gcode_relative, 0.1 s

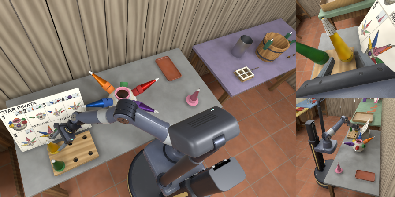R 396 615 91, -12 74 -66, 99 17 0, 76. Base. Camera -103 433 1275, 41 -32 -86, -45 -89 12

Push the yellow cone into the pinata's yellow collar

G91 G1 X-2.2 Y5.8 Z-7.5
